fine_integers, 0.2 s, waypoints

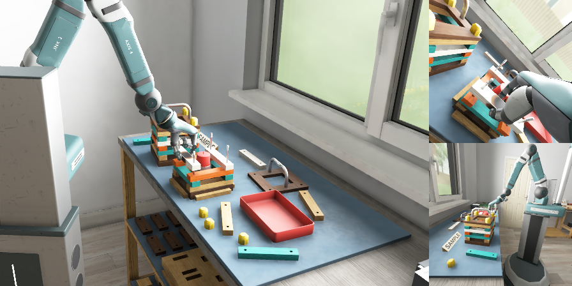R 269 -382 128, 1 -5 -100, 47 -88 5, 12, tips 15 27 124, 15 65 125, 7 44 63. Base. Camera -1038 -483 714, 92 1 -38, 2 -100 3
26924,-38151,12796,29936,7532,-97,1235,1526,2705,12423,1534,6455,12517,676,4424,6320,0,0,0

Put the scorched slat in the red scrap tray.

26924,-38152,14989,29943,7538,-99,0,1705,4306,11969,1739,5083,12091,677,4450,6307,2,0,-1
